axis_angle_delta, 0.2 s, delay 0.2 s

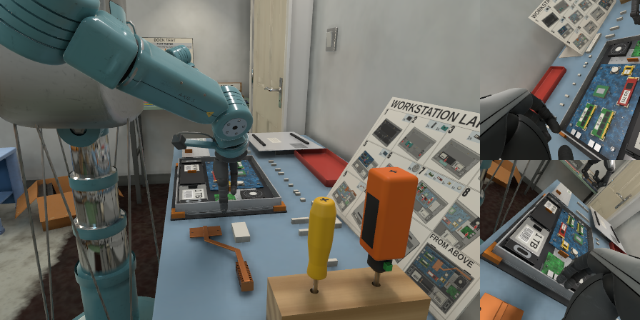R 341 -278 66, -1 -1 -100, 23 97 -1, 72, tips 15 3 124, 21 90 125, 4 92 125. L 331 138 154, 0 0 -100, -91 42 0, 11, tips 18 -28 106, 17 -65 107, 6 -44 74. Base. Camera 267 -908 348, 15 94 -30, 99 -16 0

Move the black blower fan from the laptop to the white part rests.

right position: 1.8 2.2 0.0; rotation: -0.01 -0.03 -1.00 16.9; gripper: 6.8; thumb: 0.0 0.3 0.0; index: 0.0 -0.1 0.0; middle: 0.0 -0.3 0.0
left position: 0.0 0.0 0.0; gripper: 1.2; thumb: -0.1 0.0 0.0; index: 0.0 0.0 0.0; middle: 0.0 0.0 0.0
base: 0.0 0.0 0.0
